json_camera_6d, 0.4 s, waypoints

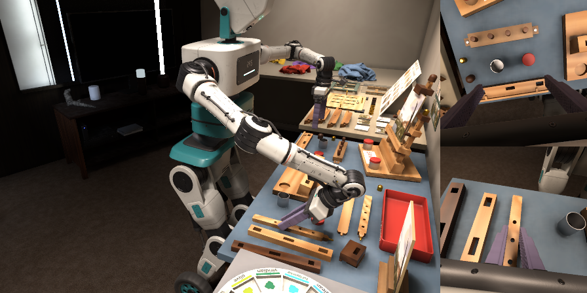R 204 244 1018, -60 55 58, 44 -38 81, 23. L 452 -117 1471, 1 90 43, -47 38 -80, 128. Base. Camera 669, -1 -90 -43
{"right": {"position": [0.204, 0.244, 1.018], "rotation": [-0.671, -0.742, 0.012, 0.439, -0.384, 0.812], "gripper": 0.023}, "left": {"position": [0.452, -0.117, 1.471], "rotation": [0.883, 0.196, -0.426, -0.469, 0.384, -0.795], "gripper": 0.128}, "base": [0.000, 0.000, 0.000]}

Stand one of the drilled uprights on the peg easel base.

{"right": {"position": [0.205, 0.231, 1.013], "rotation": [-0.675, -0.738, 0.017, 0.440, -0.383, 0.812], "gripper": 0.000}, "left": {"position": [0.452, -0.117, 1.471], "rotation": [0.883, 0.196, -0.426, -0.469, 0.384, -0.795], "gripper": 0.128}, "base": [0.000, 0.000, 0.000]}
